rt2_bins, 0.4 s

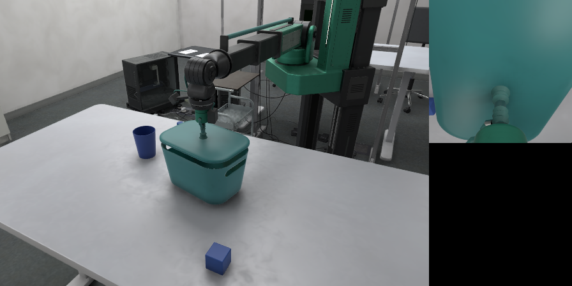R 597 620 993, 0 0 -100, -46 -89 0, 0. Camera 726 1423 1421, -17 -86 -48, -98 21 -2

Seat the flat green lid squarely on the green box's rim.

0 128 128 120 128 128 128 255
